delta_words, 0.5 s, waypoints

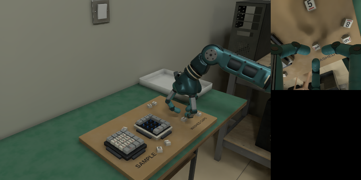R 182 442 734, 0 100 0, 97 0 -26, 27, tips 0 -22 137, 19 11 137, -19 11 137. Base. Camera 1350, 0 43 91, 100 0 0

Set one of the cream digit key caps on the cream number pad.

R right 1 down 24 near 1 close 2t500501500i498499500m501500500 B500500500
